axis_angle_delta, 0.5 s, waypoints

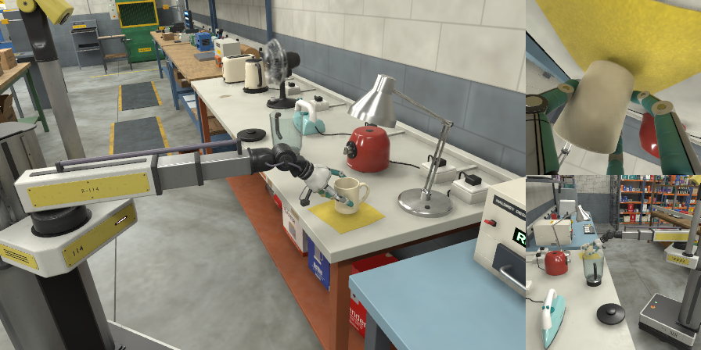R 738 509 963, 63 45 -63, -56 83 2, 69, tips 0 -61 145, 24 22 151, -26 22 151. Camera 1034 -578 1590, -43 79 -44, 89 44 -7

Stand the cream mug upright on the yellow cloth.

position: 0.0 0.0 -1.4; rotation: -0.59 0.81 0.00 3.9; gripper: 5.4; thumb: 0.0 3.0 -0.3; index: -0.9 -1.5 -0.3; middle: 0.9 -1.5 -0.3
